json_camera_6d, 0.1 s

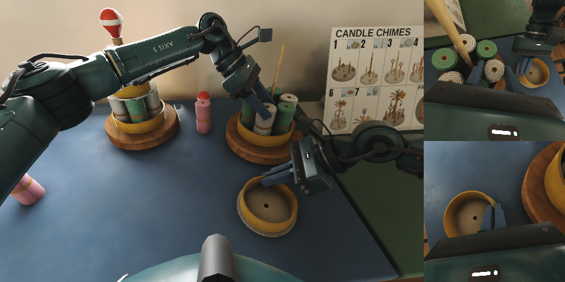R 128 88 437, -69 42 58, 20 -67 72, 4. L 133 -79 456, 67 68 30, -36 64 -67, 45. Base. Head 1 43. Camera 393, 0 -73 -68
{"right": {"position": [0.128, 0.088, 0.437], "rotation": [-0.693, -0.613, -0.379, 0.197, -0.667, 0.718], "gripper": 0.004}, "left": {"position": [0.133, -0.079, 0.456], "rotation": [0.651, -0.343, -0.677, -0.361, 0.645, -0.674], "gripper": 0.045}, "base": [0.000, 0.000, 0.000], "head": [0.022, 0.752]}

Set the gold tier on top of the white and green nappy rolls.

{"right": {"position": [0.128, 0.088, 0.437], "rotation": [-0.694, -0.612, -0.379, 0.197, -0.667, 0.718], "gripper": 0.000}, "left": {"position": [0.133, -0.077, 0.458], "rotation": [0.652, -0.343, -0.676, -0.360, 0.645, -0.674], "gripper": 0.041}, "base": [0.000, 0.000, 0.000], "head": [0.022, 0.752]}
